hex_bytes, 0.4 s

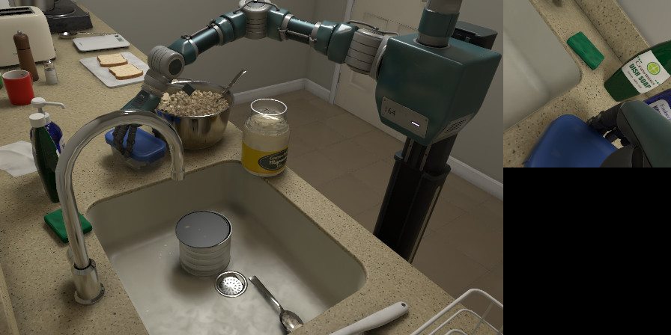R -252 585 937, -5 100 7, -61 3 -80, 94, tips 13 -11 123, 21 100 126, 4 97 126, -13 98 122, -28 96 107. Camera 824, 4 56 82, 100 -7 0

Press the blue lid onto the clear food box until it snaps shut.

8157ED8B37F08047EB2AF81D8328028017D580C7F98188067FB81B7F9800800800
